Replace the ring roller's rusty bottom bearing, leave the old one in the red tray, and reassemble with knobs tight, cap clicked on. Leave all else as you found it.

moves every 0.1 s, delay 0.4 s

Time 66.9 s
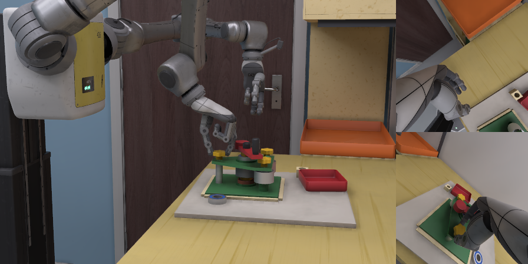C511 R512578598502600499600498493016t515527634i516570636m507549568r489546560e490452561 L541558670488570430488429431033t515474634i526424636m507425635r489457572e483498752

R498496500500521499500t499495500i500507500m500499503r500499503e501502514
R498496500500538500500t499493500i500509499m500500505r500498506e503506522
R499497501500551500500i500508500m500500506r500497507e506513522
R500498500500557500500m500500507r500498507
R499500499500559501500m500500506
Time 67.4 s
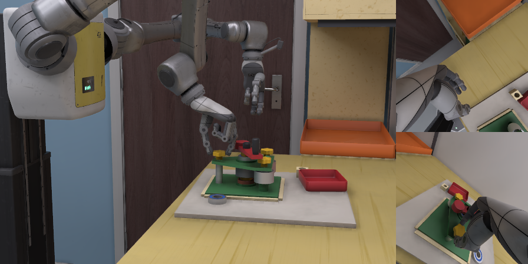C511 R512578598502600500597498477021t514524634i516574636m507548568r489546561e490453563 L541558670488570430488429430033t515474634i526424636m507425635r489457572e483498752

R499500498500559501500m500499505r500500503
R499500498500559500500m500499503e512526500
R499500499500560500500t500501500
R499500499500560500500
R499500499501559500500r500500501
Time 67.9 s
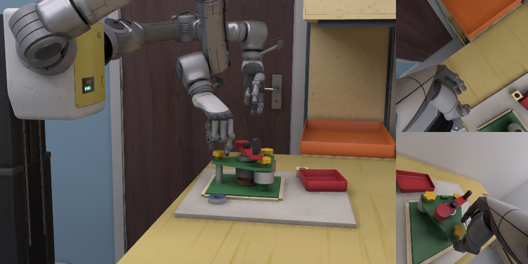C511 R512577598501600498535498406030t513519634i516582636m507548578r489543570e494462570 L541559670489570430488429431033t515474634i526424636m507425635r489457572e483498752

R499499498501559500500e509523474
R499499497501560500500
R499500498501560500500e503516462
R499500497501559500500
R499499498501560500500
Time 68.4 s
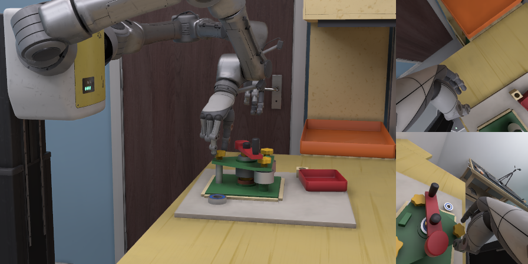C511 R512577598499600498435498424029t513519634i516582636m507547580r489543571e500474562 L541559670489570430488429431033t515474634i526424636m507425635r489457572e483498752

R498499498501560500500e491504449
R498499498501560500500
R498499498502560500500
R498499499502560500500e479495448
R498499499501560499500
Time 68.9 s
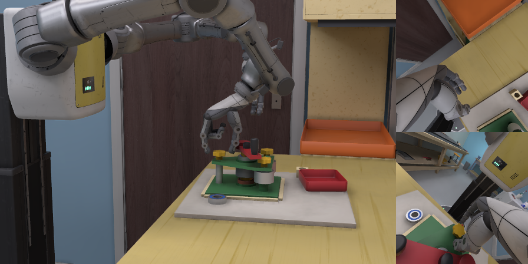C511 R512577598499600499402499521029t514520634i516582636m507547580r489543572e499478540 L541559670488570430488429431033t515474634i526424636m507425635r489457572e482498752

R498499499501560499500
R498499500501560499500
R499499500501560499500
R499499500501560499500
R499499499501560499500
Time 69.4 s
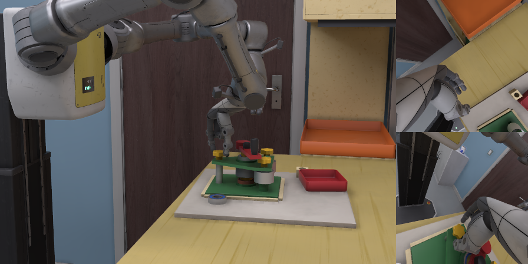C511 R512577598499600501471499596029t514520634i516582636m507547580r489543572e489474516 L541558670488570430488429431033t515474634i526424636m507425635r489457572e482498752

R499498499500560499500
R498499499499560499500e516500527
R498499499499558499500e522500541
R499499499499553498500
R499499499498545498500e520499546
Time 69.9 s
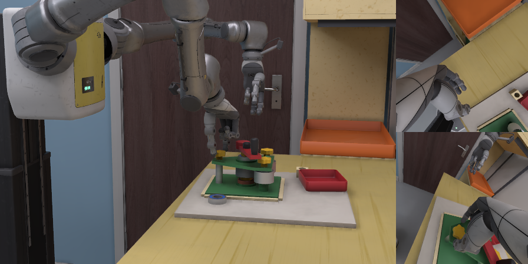C511 R512577599500600502571499571029t514520634i516582636m507547580r489543572e485470513 L541558670488570430488429431033t515474634i526424636m507425635r489457572e483498752

R498500499498528499500
hold
hold
R498499498
Rt500501500i500497500
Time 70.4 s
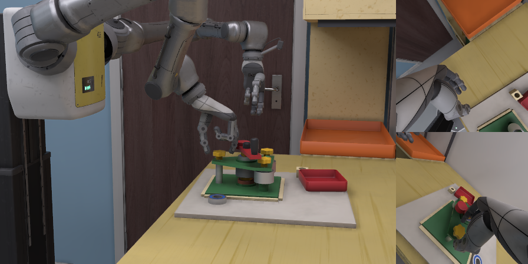C511 R512577599501600500600499496029t514520634i516582636m507547580r489543572e494470532 L541559670488570430488429431033t515474634i526424636m507425635r489457572e483498752

R500501499500501499500t501504501i500494500
R500503498i500494500
R500503498500501500500t501504500i500494500
R499501498500501500500t501506500i500494500
R499500499500501500500i500493500
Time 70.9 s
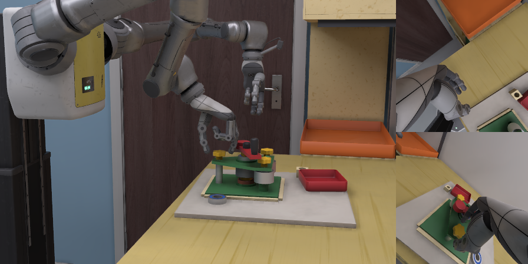C511 R512577598502600500600498494026t514521634i516579636m507547580r489543572e494470533 L541558670488570430488429431033t515474634i526424636m507425635r489457572e483498752

Rt501505500i500493500
Rt500500499i500496500
Rt501505498i501494498r500500499
Rt501510498i502490497m500500497r500500497
R498499499500497500500t501514497i502488496
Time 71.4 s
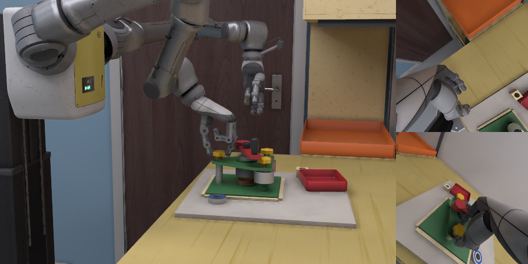C511 R512578598502600500600498492016t515527635i516571636m507547580r489543572e495471533 L541558670488570430488429431033t515474634i526424636m507425635r489457572e483498752

R498499500500481500500t501513498m500500496r500500497e493499481
R499499500501462500500t501513498m500500497r500500497e485500464
R498498500501448500500t501512498m500500497r500500497
R498499500501442500500t501512497m500500497r500500497e478501454
R498499500501440500500t501512497m500500497r500501497
R498499500501439500500t501512497m500500497r500501497
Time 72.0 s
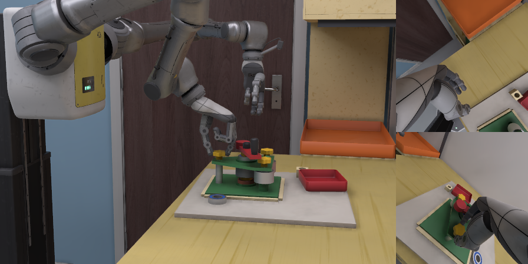C511 R512578598502600500599498510015t515528634i516570635m507547576r489543568e492470526 L541559670488570430488429431033t515474634i526424636m507425635r489457572e483498752

R498499499501439500500t501512497m500500497r500501497
R498499499501439501500t501512497m500500497
R498499499500439501500t501512497m500501497r500501498
R498499499500439501500t501511498e521518525
R498499499500439501500t501511498r500502499
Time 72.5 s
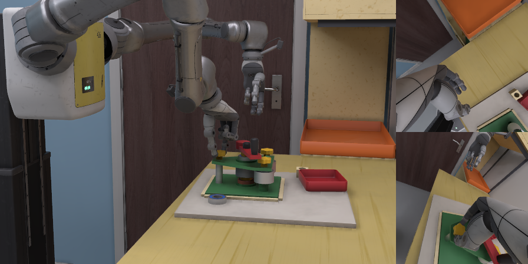C511 R512578598502600501541498591015t515528634i516570635m507547571r489544563e485472511 L541558670489570430488429431033t515474634i526424636m507425635r489457572e482498752

R498499498500439501500t501511498i502487497
R498499499499439501500t500511498
R498499499499440501500t500511498e522507558
R498499499499440501500t500511497
R498499498499440500500t500511497
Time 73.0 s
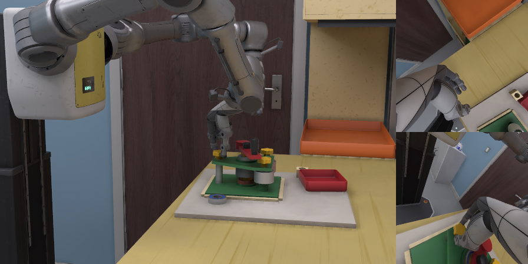C511 R512578598500600502437498578015t515529634i516571635m507548568r489546560e494479524 L541559670489570430488429431033t515474634i526424636m507425635r489457572e482498752

R498499498498439500500t500511497
R499500498498439500500t500512497e503492550
R499499498499440500500t500512497
R499499498499440499500t501512497
R499500499499439499500t500512497e493480531
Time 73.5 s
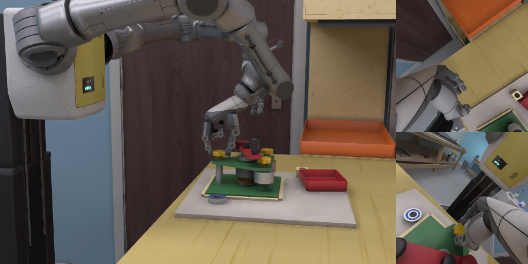C511 R512578598498600501402499480015t515528634i516571636m507548568r489547560e501479550 L541559670488570430488429431033t515474634i526424636m507425635r489457572e483498752

R500499499499439500500t501512497i502489497
R500499499499440500500t501513497
R500499499500441499500t501513498e490477510
R500499499500442499500t500512498
R499498500500446500500t500512498e489477500
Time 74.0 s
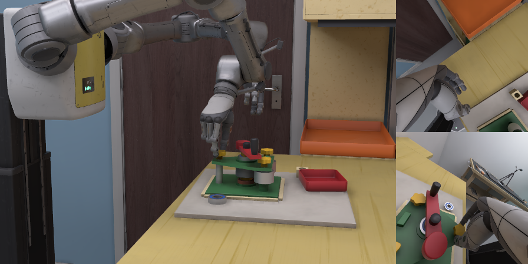C511 R512578597499600499463498407016t515527634i516569636m507548568r489547560e499472565 L541559670488570430488429431033t515474634i526424636m507425635r489457572e483498752

R499498500500452500500t500513497
R499497500500458499500t500513497
R499497500500462499500t500513497
R499497500500463499500t500512497
R499496499500463500500t500513497e494489481
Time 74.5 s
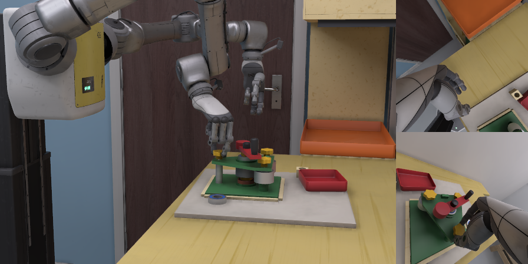C511 R512578598501600499570498428016t515527634i517570636m507548568r489547560e492457568 L541559670488570430488429431033t515474634i526424636m507425635r489457572e483498752

R499497499500466500500t500512497e494490481
R498497500501479499500t500512497
R498497499501492499500t500512497
R499497499t500512497
Rt500512497
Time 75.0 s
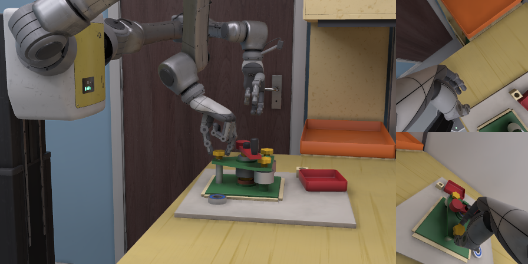C511 R512578598501600499599498490015t515528634i517570636m507548568r489547560e489452560 L541558670488570430488429431033t515474634i526424636m507425635r489457572e483498752

Rt500509498i501491497
R499499499500501500500t500503499i500497499
R499500500500502500500t500499500i500501500
R499500500500503500500
R499500499500503500500i500501500
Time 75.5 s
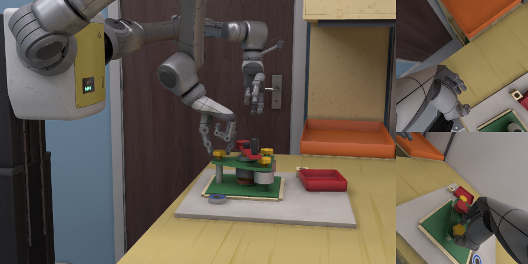C511 R512578598502600500600498503015t515528634i517570636m507548568r489547560e489451558 L541559670488570430488429431033t515474634i526424636m507425635r489457572e483498752

R498499499500504500500t500499500i500501500
R498498499500507500500t499498500i500503500
R498497500500521500500t499494500i500507500m500499504r500499503
R498497500500538500500t499492500i500509500m500499507r500499506e504507523
R499497500500551500500t499495500m500498508r500499506
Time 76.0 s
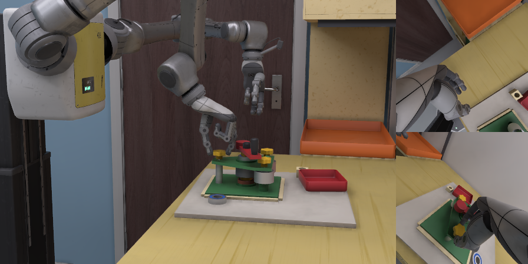C511 R512578598502600500600498498018t514526634i516572636m507548568r489547560e489452559 L541559670488570430488429431033t515474634i526424636m507425635r489457572e483498752

R499499500500557500500m499500507r500499506
R499500500500559500500m499500505r500498505
R499500499500560500500t500501500
R499500498500560501500m500500502r500499502e512526502
R499500498500559501500
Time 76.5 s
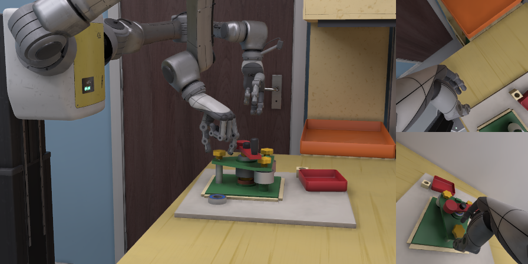C511 R512577598502600499576498435029t513519634i516582636m507546577r489545567e492456568 L541559670489570430488429431033t515474634i526424636m507425635r489457572e483498752

R499500499500559500500
R499500499500560500500
R499500498501560500500
R499500497501560500500e507521470
R499500497501560500500
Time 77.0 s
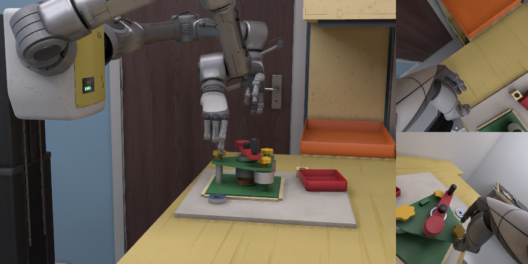C511 R512577598500600498479498402029t513519634i516582636m507547580r489543571e497469567 L541559670489570430488429431033t515474634i526424636m507425635r489457572e483498752

R499499498501560500500
R498499497501559500500e498512454
R498500497501560500500
R498500498501560500500e488501448
R498500498501560500500
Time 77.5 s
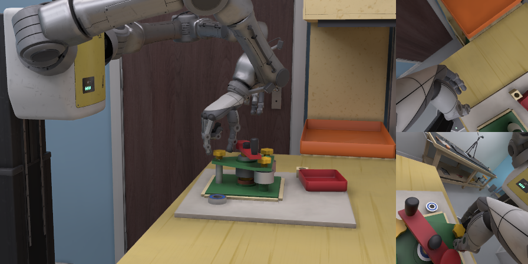C511 R512577598499600499404498471029t513519634i516582636m507547580r489543571e500478551 L541559670488570430488429431033t515474634i526424636m507425635r489457572e483498752

R498499499501560500500
R498499499502560500500
R498499499502560499500
R498499499501560499500
R498499499501561499500
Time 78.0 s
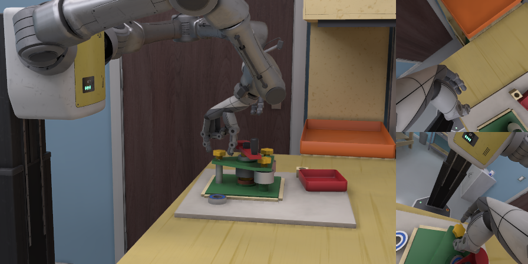C511 R512577598499600500429499570029t513519634i516582636m507547580r489543571e494477525 L541559670488570430488429431033t515474634i526424636m507425635r489457572e482498752

R498499500501560499500
R498499500501560499500
R499499500500560499500
R499499499500560499500
R499499499499559499500
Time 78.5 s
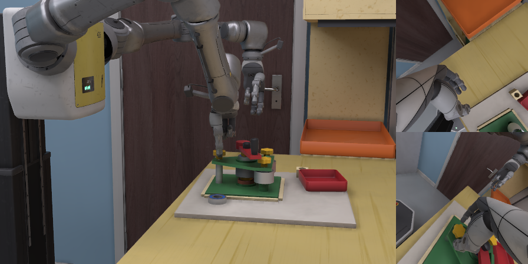C511 R512577598500600502528499596029t513519634i516582636m507547580r489543571e484471511 L541558670488570430488429431033t515474634i526424636m507425635r489457572e482498752

R498499498499554499500e521501543
R498499499499545498500
R498499499499527498500
R498500499498511499500
R498500498
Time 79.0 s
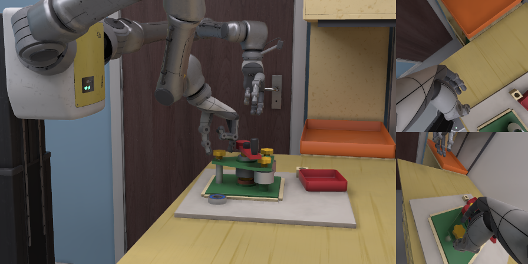C511 R512577598501600502597499524029t513519634i516582636m507547580r489543571e490469524 L541559670488570430488429431033t515474634i526424636m507425635r489457572e483498752

hold
Rt501502500i500497500
R500501499500499500500t501506500i500494500
R501502499500498500500i500494500e500502499
R500502499t501505500i500493500e501501500
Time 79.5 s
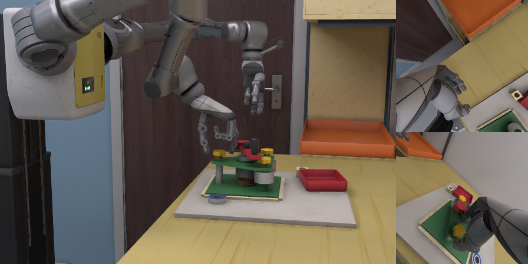C511 R512577598502600500600498500029t513519634i516582636m507547580r489543571e493469531 L541558670488570430488429430033t515474634i526424636m507425635r489457572e483498752

R499501499501500500500t501505500i500493500e500501501
Rt501505500i500493500e500501500
R499499499t500500499i500493500
Rt500502499i500496499
Rt501507499i501493498m500500499r500500499
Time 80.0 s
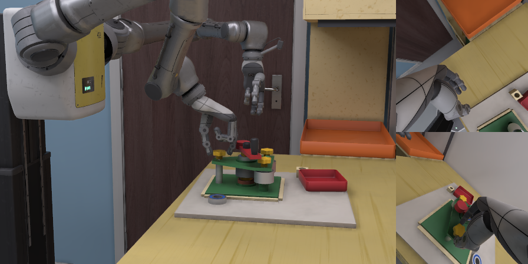C511 R512578598502600500600498502018t514526635i517574636m507547580r489543571e494469531 L541558670488570430488429431033t515474634i526424636m507425635r489457572e483498752

Rt501512498i501490497m500500497r500500497
R498499499500497499500t501514497i501488496m500500496
R498499500500481499500t501513497r500500497
R499499500500463500500t501514497i502487496m500500497r500500497e486501464
R499499499500449500500t501513497m500500497r500500497
R498498499500442500500t501513497m500500497r500500497e479501460
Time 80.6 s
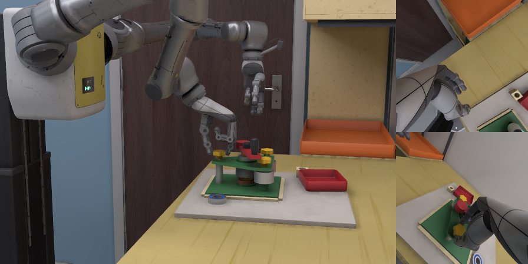C511 R512578598502600500600498503015t515528634i516570636m507547577r489543569e493470531 L541559670488570430488429431033t515474634i526424636m507425635r489457572e483498752

R498498500501439500500t501513497m500500497r500501497
R498499499501438501500t501513497m500500497r500501497
R498499499501438501500t501513497m500500497r500501497
R498499499501439501500t501513497m500500497r500501498
R498499499500439501500t501513497m500501497e517519516
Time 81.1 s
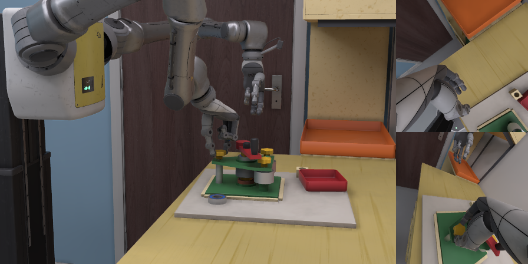C511 R512578599502600501562498578015t515527634i517570635m507547573r489544564e485470513 L541558670488570430488429431033t515474634i526424636m507425635r489457572e482498752

R498499499500439501500t501513497r500502499
R498499498500439501500t501513497m500501499
R499499499500439501500t501513497e526512549
R499499499499439501500t500512497
R498499499499439500500t500512497
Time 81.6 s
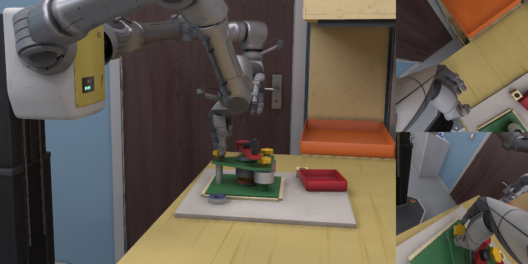C511 R512578598501600502468499595015t515528634i516570636m507548568r489545561e488475514 L541559670489570430488429430033t515474634i526424636m507425635r489457572e482498752

R498499499499439500500t500512497
R499499499499440500500t500512497e510497556
R499499499498439500500t500513497
R499499499498440500500t500513497
R499499499499440500500t500513497
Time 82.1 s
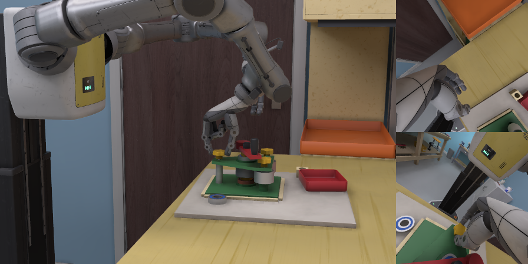C511 R512578598499600502400498503015t515528634i516570635m507548568r489547560e500481541 L541559670488570430488429431033t515474634i526424636m507425635r489457572e483498752

R499499499499439499500t500513497e495482534
R499499499499439499500t500513497
R499499499499440499500t500513497
R500499499500440500500t500513497e489475515
R500499499500440500500t500513497
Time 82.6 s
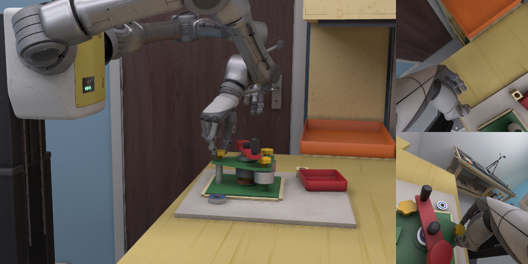C511 R512578598499600499452498413015t515528634i516570635m507548568r489547560e499474563 L541559670488570430488429431033t515474634i526424636m507425635r489457572e483498752

R499499499499442500500t500513497
R499498500500446499500t500513497
R499497500500452499500t500513497
R499497499500459499500t500513497
R499497499500462500500t500513497e493487486
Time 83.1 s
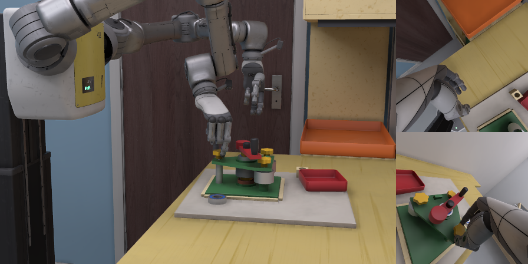C511 R512578598501600498555498416015t515528634i516570635m507548568r489547560e494461568 L541558670488570430488429431033t515474634i526424636m507425635r489457572e483498752

R499496500500463500500t500513497
R499496500500463499500t500513497
R499496499501466499500t500513497
R498496499501479500500t500513497
R498497499501493500500t500514497
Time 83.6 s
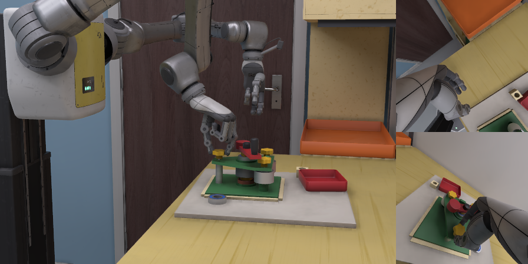C511 R512577598502600499598498479015t515528634i516570635m507548568r489547560e490453562 L541559670488570430488429431033t515474634i526424636m507425635r489457572e483498752

Rt500513497
Rt499513497
R499497499t499510498i501490498
R499498499t500503499i501497499
R499500499500502500500t500499500i500501500
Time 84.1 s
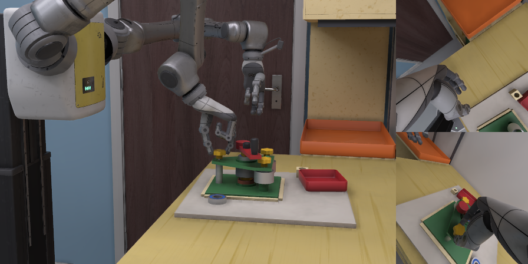C511 R512577598502600500599498512015t515528634i517570636m507548568r489547560e489451555 L541559670488570430488429431033t515474634i526424636m507425635r489457572e483498752

R499500500500503500500
R499500500500503500500i500501500
R499499499500503500500t500499500
R498498499500507500500t500497500i500503500
R498497500500522500500t499494500i500507500m500499504r500499503e502502519
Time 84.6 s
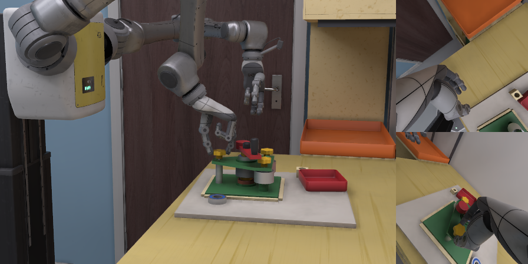C511 R512578598502600500600498510017t515526634i517572636m507548568r489547560e489452555 L541558670488570430488429431033t515474634i526424636m507425635r489457572e483498752

R498498500500538500500t499492500i500509500m500499507r500499506
R499498500500550500500t499495500m500498508r500499506
R499499500500556500500t500499500m500500507r500499506e509519524
R499500499500559500500m500500505r500498505
R499500498499560500500m500501503
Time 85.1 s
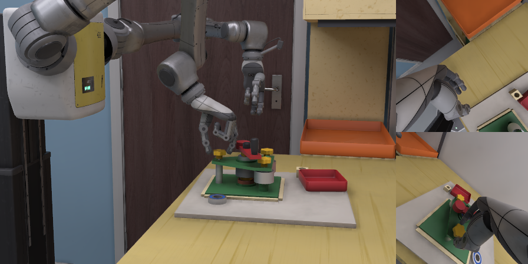C511 R512577598502600500598498478026t514521634i517579636m507547572r489546563e490453561 L541558670488570430488429430033t515474634i526424636m507425635r489457572e483498752

R499500498500560501500r500499502e512526505
R499500499500560501500m500500501
R499499499500560500500
R499500499500560500500
R499500498501560500500
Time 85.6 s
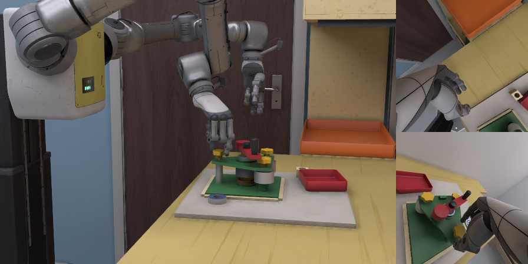C511 R512577598501600498531498405029t513519634i517582636m507547580r489543571e495463569 L541559670488570430488429431033t515474634i526424636m507425635r489457572e483498752

R499500497501560500500e508523473
R499500497501559500500
R498500498501560500500
R498500498501560500500e498512455
R498499498501560500500
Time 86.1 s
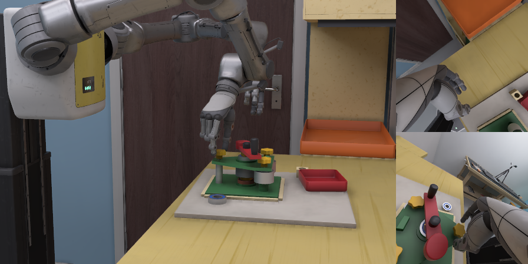C511 R512577598499600498431498428029t513519634i517582636m507547580r489543571e500475560 L541559670488570430488429431033t515474634i526424636m507425635r489457572e483498752

R499499498501560500500
R498499498501560500500
R498500498502560500500e481496448
R498499498502561500500
R498499499501560500500
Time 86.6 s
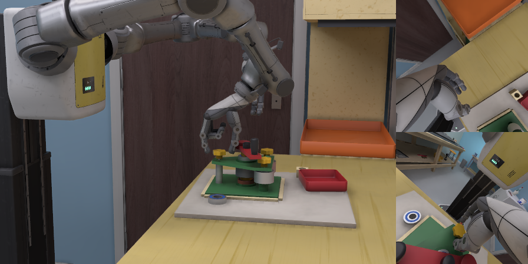C511 R512577598499600499404499526029t513520634i517582636m507547580r489543571e498479537 L541559670488570430488429431033t515474634i526424636m507425635r489457572e482498752

R498499499501560499500
R498499499501560499500
R498499500501560499500
R498499500501561499500
R498499500501560499500
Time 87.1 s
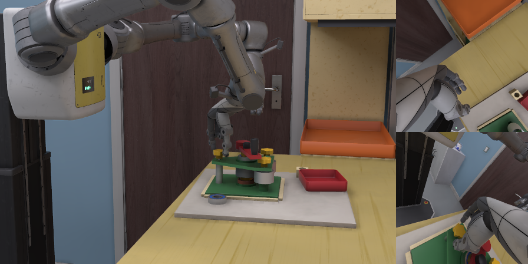C511 R512577598499600501477499597029t513520634i517582636m507547580r489543571e488474515 L541558670488570430488429431033t515474634i526424636m507425635r489457572e482498752

R499499499500560499500
R499499499499559499500e518497534
R498499499499554499500e521497544
R498499499499545498500
R498499499498528498500
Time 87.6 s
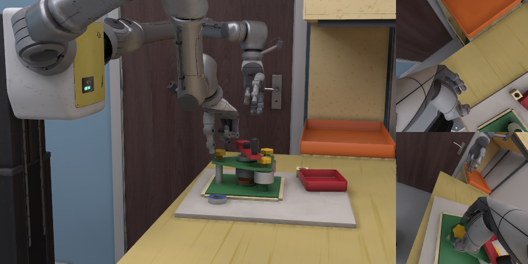C511 R512577599500600502575498567029t513520634i517582636m507547580r489543571e486469514 L541558670488570430488429431033t515474634i526424636m507425635r489457572e483498752

hold
hold
R498499498500500500500
hold
hold
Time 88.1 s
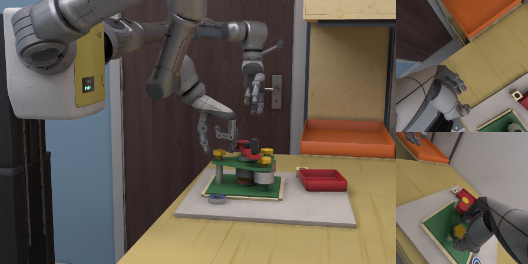C511 R512577599502600500600498509029t513520634i517582636m507547580r489543571e492468529 L541559670488570430488429431033t515474634i526424636m507425635r489457572e483498752

hold
R499500499
R500501499t501504500i500496500
R501502499500498500500t501506500i500494500
R501502499i500494500
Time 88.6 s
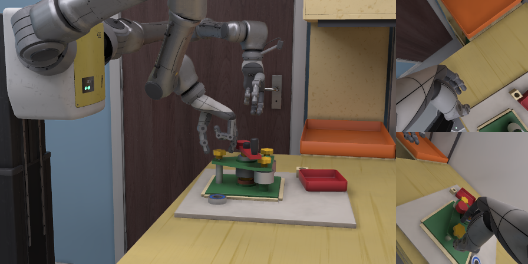C511 R512577598502600500600498508029t513520634i517582636m507547580r489543571e492468530 L541559670488570430488429431033t515474634i526424636m507425635r489457572e483498752

R500501499t501505500i500494500
Rt501504500i500494500
Rt500501500i499494500
Rt500500499i500493500
Ri500496500
